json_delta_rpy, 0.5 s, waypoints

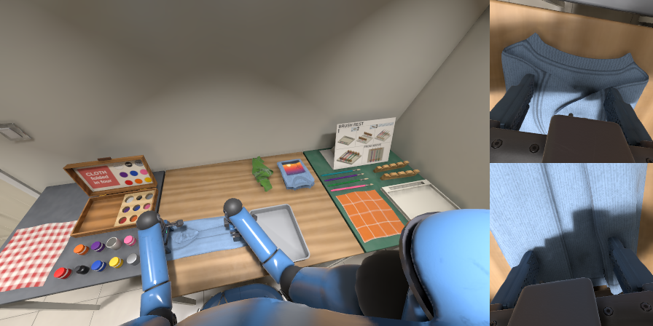R 419 -23 24, 0 0 -100, 100 -2 0, 90. L 423 295 24, 0 0 -100, 100 -2 0, 90. Base. Camera 108 -14 845, 66 -12 -74, -18 -98 0

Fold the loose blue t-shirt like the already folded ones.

{"right": {"position": {"x": 0.0, "y": 0.1, "z": -1.9}, "rotation": {"roll": 0.0, "pitch": 0.0, "yaw": -0.1}}, "left": {"position": {"x": 0.0, "y": 0.0, "z": -3.9}}}
